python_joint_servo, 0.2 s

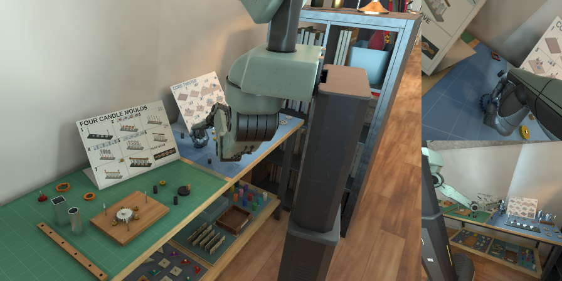R joints 64 44 55 25 -70 -43, 482 -621 11, 0 0 -100, 92 -40 0, 4, tips 23 39 128, 24 71 130, 8 53 82, -13 49 73. Torso joints 631. Base. Camera -70 723 821, 30 -83 -47, -93 -35 3
arm.servo_j([1.125, 0.765, 0.955, 0.429, -1.229, -0.755])
arm.gripper.move(0.004)
arm.move_thumb(0.023, 0.039, 0.128)
arm.move_index(0.024, 0.071, 0.130)
arm.move_middle(0.008, 0.053, 0.082)
arm.move_ring(-0.013, 0.049, 0.073)
torso.move(0.631)
base.move(0.000, 0.000, 0.000)

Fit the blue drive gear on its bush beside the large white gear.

arm.servo_j([1.122, 0.759, 1.004, 0.422, -1.267, -0.734])
arm.gripper.move(0.000)
arm.move_thumb(0.023, 0.045, 0.126)
arm.move_index(0.025, 0.064, 0.128)
arm.move_middle(0.008, 0.052, 0.078)
arm.move_ring(-0.013, 0.050, 0.070)
